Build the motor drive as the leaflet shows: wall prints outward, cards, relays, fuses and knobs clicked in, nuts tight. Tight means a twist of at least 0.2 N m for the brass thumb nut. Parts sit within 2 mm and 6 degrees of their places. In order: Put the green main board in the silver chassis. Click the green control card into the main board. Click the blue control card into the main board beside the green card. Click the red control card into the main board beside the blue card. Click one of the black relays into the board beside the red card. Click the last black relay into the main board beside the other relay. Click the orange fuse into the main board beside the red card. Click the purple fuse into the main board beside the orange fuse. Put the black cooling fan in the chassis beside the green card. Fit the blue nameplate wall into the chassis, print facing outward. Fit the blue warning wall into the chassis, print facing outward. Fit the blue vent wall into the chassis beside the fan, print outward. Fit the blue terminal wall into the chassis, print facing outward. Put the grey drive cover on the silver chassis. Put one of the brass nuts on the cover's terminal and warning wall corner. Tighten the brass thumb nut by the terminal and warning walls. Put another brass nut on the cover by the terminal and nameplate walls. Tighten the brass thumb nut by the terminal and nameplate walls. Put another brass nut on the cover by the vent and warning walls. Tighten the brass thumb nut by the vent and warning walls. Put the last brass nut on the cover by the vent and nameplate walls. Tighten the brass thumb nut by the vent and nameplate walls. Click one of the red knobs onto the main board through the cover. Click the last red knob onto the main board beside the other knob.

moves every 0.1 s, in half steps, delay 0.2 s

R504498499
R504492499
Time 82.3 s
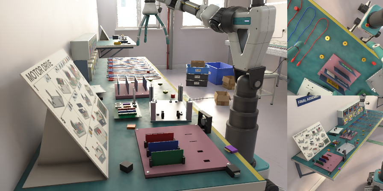C519 R510528569500600500528500404175t500404700i583548700m417548700e552469646

R504482499e496512506
R504464499e491510503
R504450499501500502500e488506502
R504442499e490496502
R504442499e494486500
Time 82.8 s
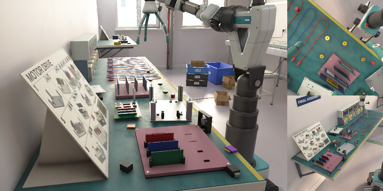C519 R510526569500600500529500404175t500404700i583548700m417548700e551469646

R504448499e496480501
R503448497e498476501
R501454497500500500500e499476503
R501450497e498474501
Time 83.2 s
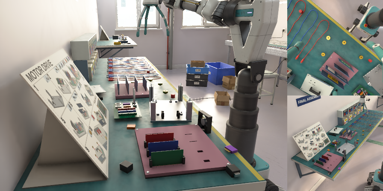C519 R510516569500600500528500404175t500404700i583548700m417548700e549467645

R502448499e498470501
R504444499e498468501
R503444497e497468499
R501444497e497470499
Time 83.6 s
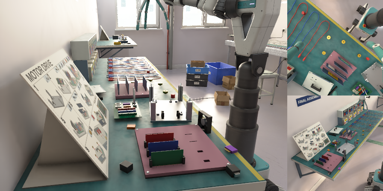C519 R510508569500600500528500404175t500404700i583548700m417548700e548461644

R501452497e497474499
R501456497e496482500
R503464497e496486501
R504476499e496498500
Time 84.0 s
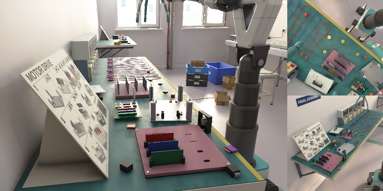C519 R510498569500600500528500404175t500404700i583548700m417548700e547456643

Re498506501
hold
hold
hold
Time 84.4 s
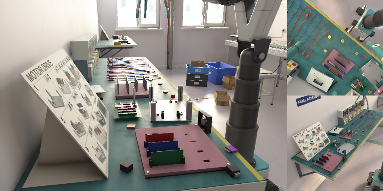C519 R510494569500600500528500404175t500404700i583548700m417548700e546454643

hold
B500503500
B501509500
B502517500
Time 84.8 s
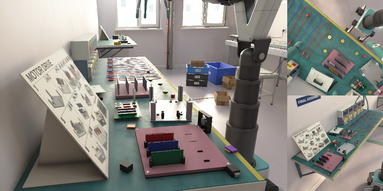C519 R510494569500600500528500404175t500404700i583548700m417548700e546455643

B503526499
R506494487502500499500 B504535499
R506494487 B505542499
B506548499
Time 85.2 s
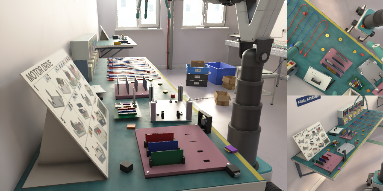C519 R511494562500600500528500404175t500404700i583548700m417548700e546454636

B506553499
B507558499
B508562499
B508565499
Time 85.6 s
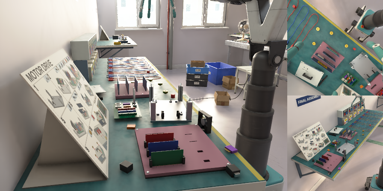C519 R515494539500600501528500404175t500404700i583548700m417548700e549454615

B508568499
B508570499
B508571499
B508570499
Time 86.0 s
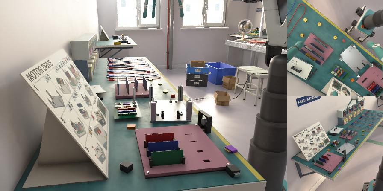C519 R520494511500600500527500404175t500404700i583548700m417548700e555454587

B508569499
B508566499
B508563499
B507558499
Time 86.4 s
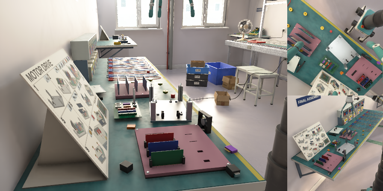C519 R525494481500600501527500404175t500404700i583548700m417548700e561454558

B506553499
B505547499
B505540499
B504533500
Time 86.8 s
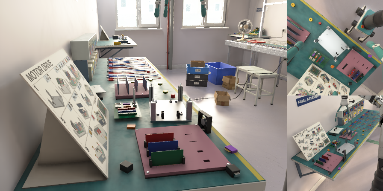C519 R529494457500600501527501404175t500404700i583548700m417548700e565455533

B503526500
B502518500
B501509500
hold
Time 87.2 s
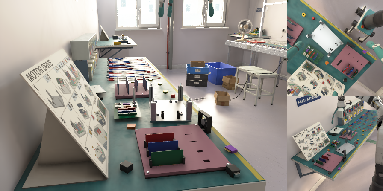C519 R531494444500600501527501404175t500404700i583548700m417548700e568455519

hold
R493508505500486500500t500503500i498499500m502499500e503494503 B500500500
R486520503500470500500t500508500i493496500m507496500e506492504
R475536501500446500500t500512500i490494500m510494500
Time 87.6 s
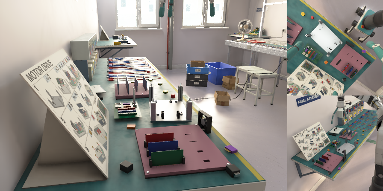C519 R531494444500600500527500404175t500404700i583548700m417548700e569455517

R465550502500426500500t500511500i490494500m510494500
R450568510501404502500t500511500i491495500m509495500
R440580516499388503500t500511500i490495500m510495500
R435588520499378503500t500511500i491495500m509495500
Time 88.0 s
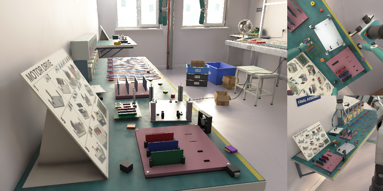C519 R526501445501600500558500418152t500417700i572541700m428541700e569455517

R433592520499372503500t500511500i491495500m509494500
R433592520499370503500t500511500i491494500m509494500e495528498
R432592519501370502500t500511500i490494500m510494500e490526491
R433592520499370503500t500511500i490494500m510495500e490524491
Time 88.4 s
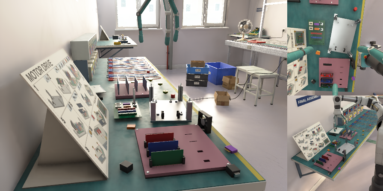C519 R514517448501600500597499477125t500432700i560535700m440535700e568461516

R433592520499370503500t500511500i490495500m510495500
R433592520500372504500t500511500i490494500m510494500
R435588520500374504500t500512500i490494500m510494500
R440582518500384504500t500512500i490494500m510494500
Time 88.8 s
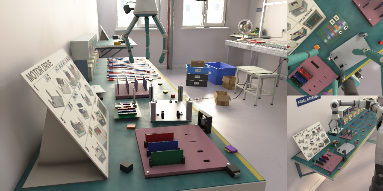C519 R502534452501600499586499552097t500446700i548528700m452528700e566465514

R446574516499396503500t500512500i490494500m510494500
R454572513499406503500t500504499i494497499m506497499
R455572512500414504500t500518496i477487495m523487495
R464576511500426504500t500502500i497499500m503498500
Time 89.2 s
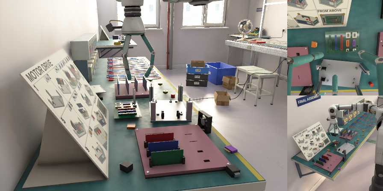C519 R491548455501600499534501594068t500461700i536520700m464520700e562470510

R469576509501440502500t500512499i487492498m513492498
R482564504501460502500t500492502i509505502m491505502
R492548501501478502500t500495501i506503501
R500526500
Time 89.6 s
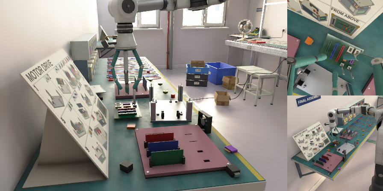C519 R484562457501600499492501600043t500471698i524514698m477513698e559476506

hold
hold
hold
hold
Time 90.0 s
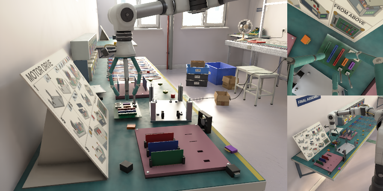C519 R483567457500600499486501599059t500464700i531518699m469518699e559478504

hold
R503496497
R505494496
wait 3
Rt500494500i496498500m504498500
Rt500483500i486492501m513492501
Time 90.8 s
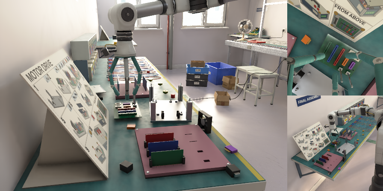C519 R484567457500600499486501599059t500464700i531518699m469518699e559478504

Rt500484500m513492501
Ri486492500m514492500
Ri484491498m515492499
Ri485492498m515492498
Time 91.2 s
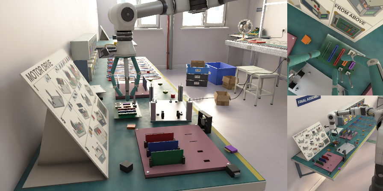C519 R484567457500600499486501599051t500448700i519511700m481511700e559478504

hold
hold
Ri498499499
hold
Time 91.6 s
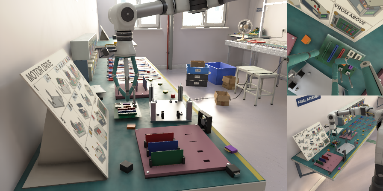C519 R484567457500600499486501599030t500447700i505502699m495502699e559478504

hold
R504514499
R503534497
R501556497502500499500
R501568497504500499500
R501564497
R503552497
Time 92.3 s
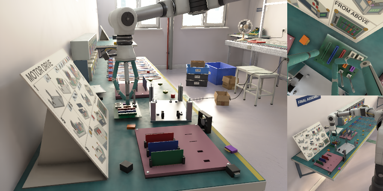C519 R484572457500600499486501599030t500447700i505502699m495502699e559480503

R502528499
hold
hold
R504498499
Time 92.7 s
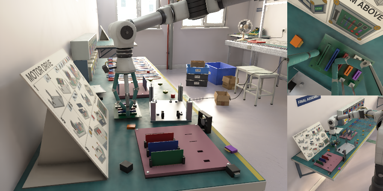C519 R484582457501600500486500599030t500447700i505502699m495502699e558484501

hold
hold
Rt500499500
Rt500512499
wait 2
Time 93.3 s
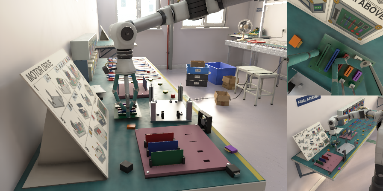C519 R484582457501600500486500599030t500447700i505502698m495502699e558485501

Rt500504500
hold
hold
hold
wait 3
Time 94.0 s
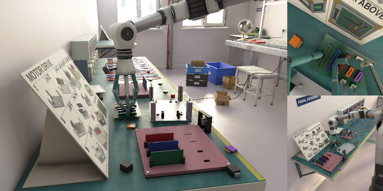C519 R484582457501600500486500599023t500458699i505503699m495503699e558485501

Rt500508500
hold
Rt500507500
Ri496496498m504496498
Ri494494497m505493497
Ri493492497m507491496
Ri493491497m507490496
Ri493491496
Ri492492496m508491496
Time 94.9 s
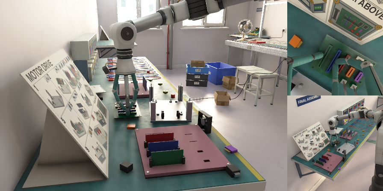C519 R484582457501600500486500599022t500459700i505503699m495503699e558485501

hold
hold
R502478499
R504458499
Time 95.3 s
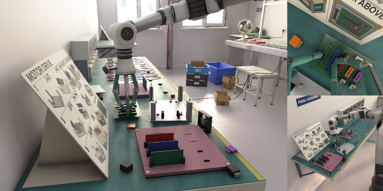C519 R484582457501600500486500599022t500457700i504501698m495500698e558485501

R510426498
R523406500501502502500
R546398504501504502500
R571406508500506500500
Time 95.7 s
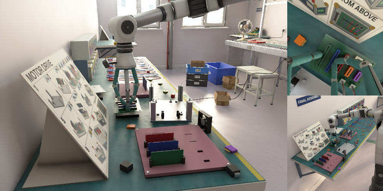C519 R484575457501600500486500599022t500457700i504500698m495500698e558482502

R595424510499508498500
R610444511499510498500
R619462511499512498500
R617472512499512498500
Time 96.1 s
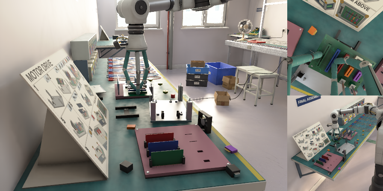C519 R496560458500600500490500599022t500457700i504500698m495500698e565476512

R604480511499510498500
R586486507499508498500
R568492505499506498500
R555498503499506498500
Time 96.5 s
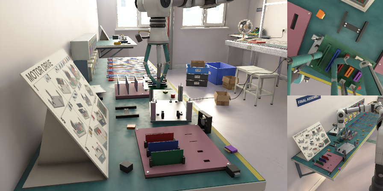C519 R515556461499600499496501600022t500457700i504500698m495500698e576473524

R541508502
R530516502
R519514499
hold
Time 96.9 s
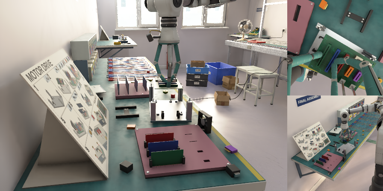C519 R524556462500600499500501600022t500457700i504500698m495500698e582472528

hold
hold
R501512497
R500528496503500501500
R500548496
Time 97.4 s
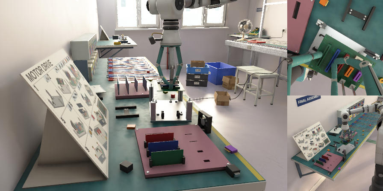C519 R526558462500600499500501600022t500457700i504500698m495500698e583472529

R500558496e491510493
R501564497
R502564499
R504556499
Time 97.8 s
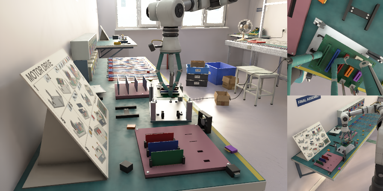C519 R525565461500600500500500600022t500457700i504500698m495500698e582474528

R504542499
R504524499
hold
hold
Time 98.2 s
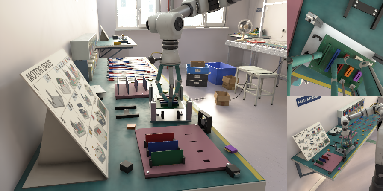C519 R525576461500600500500500600022t500457700i504500698m495500698e580477526

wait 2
R501498497
R501502497
R501508497498500501500
R501510497
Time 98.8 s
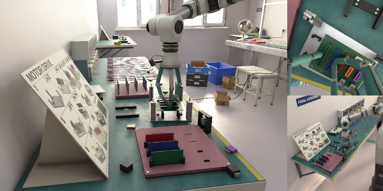C519 R525577461500600500500500600022t500457700i504500698m495500698e580477526

R502512499
R502508499
hold
hold
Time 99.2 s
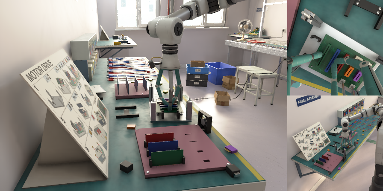C519 R525580461500600499500501600022t500457700i504500698m495500698e580478526

hold
Rt500494500i503502500m497502500
Rt500491500i504503500m496503500
Rt500490500m495503500
Rt500496500i501501501m499501501
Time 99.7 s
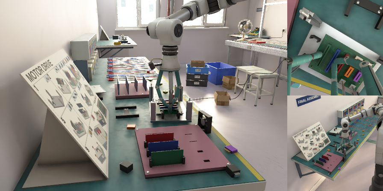C519 R525580461500600499500501600023t500456700i505500698m495500698e580478526

Rt500503500i500501501m501501501
Rt500505500i499501501
Rt500505499m501501500
hold
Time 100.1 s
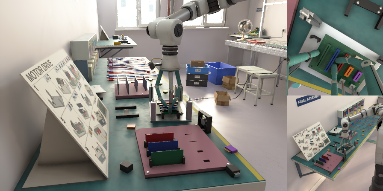C519 R525580461500600499500501600033t500448700i508503699m492503699e580478526

Rt500501500
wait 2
R501480497
R502462495500502500500
R501446487500512500500
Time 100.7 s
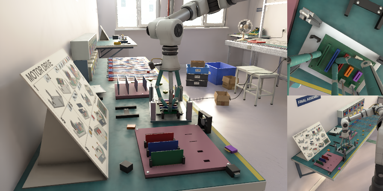C519 R525580461500600499500501600030t500453700i507504699m493504699e580478526

R500444472500524500500
R499454456500538500500
R496466444499550498500
R496478437499558498500
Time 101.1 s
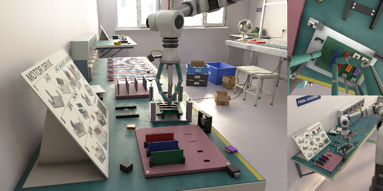C519 R525572459499600499508501600030t500453700i507504699m493504699e580476526

R496484431499562498500e463506469
R494486419497576499500e455506459
R492486403497592499500
R489484383499612498500
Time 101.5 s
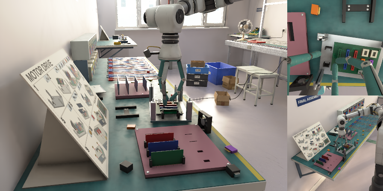C519 R524569448500600498542501591030t500453700i507504699m493504699e574477521

R490484367499626496500
R487482355499636496500
R488482353496640495500e432516395
R488480353496640495500e439518392
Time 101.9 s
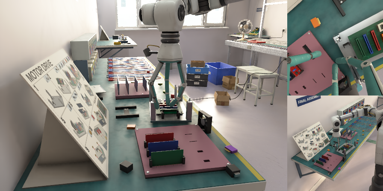C519 R521566428500600497589501545030t500453700i507504699m493504699e563480509

R487480355498638494500e445514390
R488482364498632494500
R490484374498622494500
R493486394499604496500
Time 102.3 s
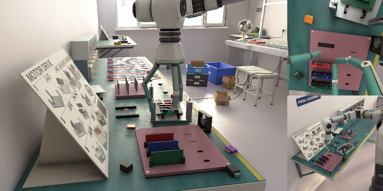C519 R519564402501600496594498465030t500453700i507504699m493504699e551483490

R495488410499586496500
R496494425499574498500
R493500430499568498500
R495512434499566496500
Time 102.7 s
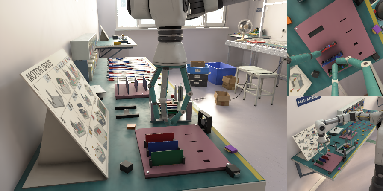C519 R517562384501600495557495418030t500453700i507504699m493504699e545485473

R496522437499560496500
R498534454499544498500
R500536472500524500500
R502528489498510501500
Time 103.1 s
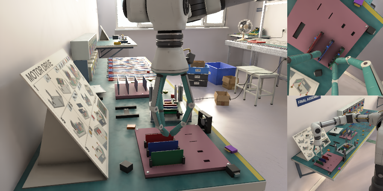C519 R516564373501600494522494403030t500453700i507504699m493504699e544487462

hold
R502502499
hold
hold
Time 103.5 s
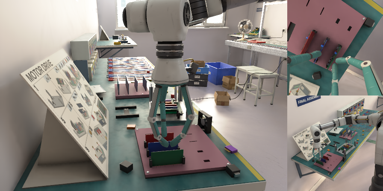C519 R516569370501600494514494401030t500453700i507504699m493504699e544490459

hold
hold
R503500501
hold
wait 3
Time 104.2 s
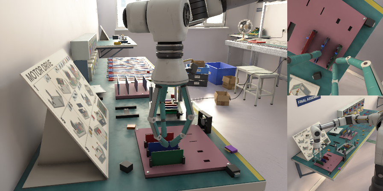C519 R515569371501600493515493401030t500453700i507504699m493504699e544490459

R501504497503500501500t500506500i509505500m492505500
R500512496504500500500t500511500
R502518495t500512500
R502522495504500500500t500512499
R502526495t500513499m499501500
R501528497t500512500
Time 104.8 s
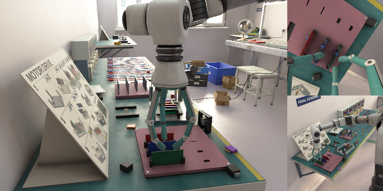C519 R515571371501600495515495401035t500463700i515509699m485508699e544491458

R501520497t500511500
Rt500501500i496498499m504498499
Rt500505498i489494497m511494497
Rt500501500i499500500m501500500
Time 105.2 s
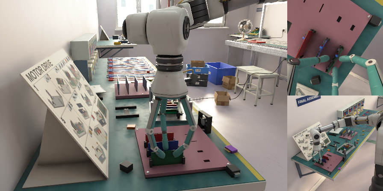C519 R515576370501600497515496401026t500478699i516509699m484509699e545493456

Rt500508498i495497498m505497498
Rt500499501i501501502m498501502
R503498501t500502501i498499501m501499501
R501498504t500501502i499500502m500500502
